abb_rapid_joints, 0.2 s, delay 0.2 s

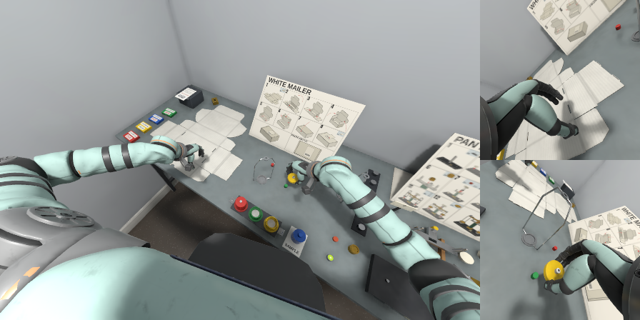R joints 31 32 -41 103 58 -75 33, 453 -76 89, -2 3 -100, 76 65 1, 36, tips 12 14 105, 18 63 106, 3 62 105. L joints 19 74 -43 120 47 -57 72, 410 317 103, 0 -1 -100, -100 10 0, 53, tips 12 -6 105, 18 -72 105, 3 -72 105. Torso joints 317. Base. Head 17 52. Camera 93 23 656, 55 18 -82, 29 -96 -2
T_ROB_R: MoveAbsJ [31.0,31.8,-40.8,103.4,57.9,-74.8,33.3], vmax, fine, tool0;
T_ROB_R: g_MoveTo 35.8;
T_ROB_R: Set_thumb [12.5,13.9,104.7];
T_ROB_R: Set_index [17.6,62.6,105.6];
T_ROB_R: Set_middle [3.0,61.9,105.4];
T_ROB_L: MoveAbsJ [19.0,74.4,-42.8,119.7,47.1,-57.4,71.8], vmax, fine, tool0;
T_ROB_L: g_MoveTo 53.1;
T_ROB_L: Set_thumb [12.3,-6.3,104.8];
T_ROB_L: Set_index [17.6,-72.1,105.3];
T_ROB_L: Set_middle [3.3,-72.1,105.3];
Set_torso [317.1];
Set_base [0.0,0.0,0.0];
Set_head [17.1,51.6];

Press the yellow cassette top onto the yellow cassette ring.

T_ROB_R: MoveAbsJ [21.7,37.9,-42.5,119.4,58.3,-77.0,35.8], vmax, fine, tool0;
T_ROB_R: g_MoveTo 21.2;
T_ROB_R: Set_thumb [14.3,36.0,99.7];
T_ROB_R: Set_index [17.1,47.2,102.3];
T_ROB_R: Set_middle [3.4,53.6,103.3];
T_ROB_L: MoveAbsJ [19.0,74.3,-42.9,119.6,47.1,-57.4,71.7], vmax, fine, tool0;
T_ROB_L: g_MoveTo 53.4;
T_ROB_L: Set_thumb [12.2,-6.4,104.9];
T_ROB_L: Set_index [18.1,-72.2,106.0];
T_ROB_L: Set_middle [3.1,-72.5,105.5];
Set_base [-0.1,-0.1,0.0];
